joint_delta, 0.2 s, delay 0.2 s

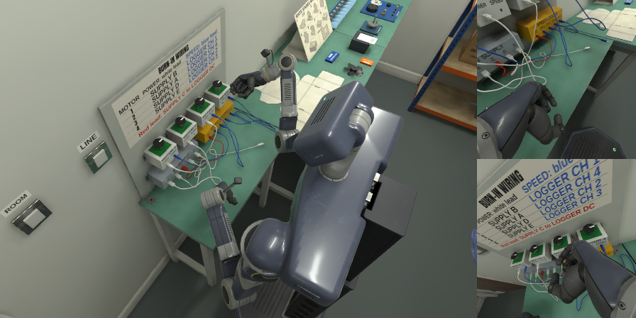R joints 38 44 10 93 57 -115 35, 487 -327 371, 11 87 -48, 93 -26 -26, 8, tips 17 30 106, 18 64 108, 6 43 74, -10 40 66, -22 39 60. L joints 24 13 -62 98 33 -75 16, 338 -73 89, -43 -27 -86, -79 58 21, 8, tips 17 -30 107, 18 -63 108, 6 -43 74, -10 -40 66, -22 -39 59. Torso joints 667. Base. Camera 30 464 1216, 28 -51 -81, -86 -51 2

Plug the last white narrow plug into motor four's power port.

R503501501496501499496501t500500500i500500500m500500500r500500500l500500500 L495503499499498502506501t500499500i500500500m499500500r500500500l501500499 B498478500
